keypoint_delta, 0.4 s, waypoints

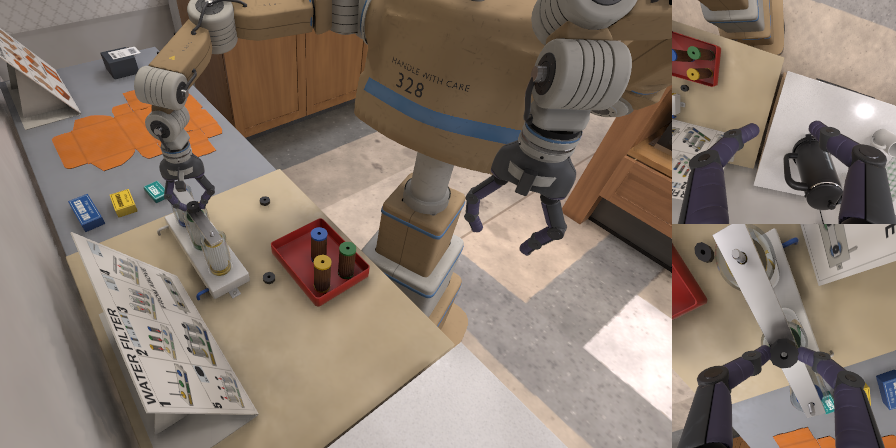R -319 713 732, 0 100 0, -98 0 -20, 24, tips 0 -20 146, 0 20 146. L 248 425 394, 0 100 0, 83 0 -56, 54, tips 0 35 146, 0 -35 147. Base. Camera 888, 3 72 69, 100 -4 0

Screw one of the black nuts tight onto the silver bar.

R500500500510499496490499504t500495500i500506500 L500500500504500498496500503t500500500i500500500 B500500500
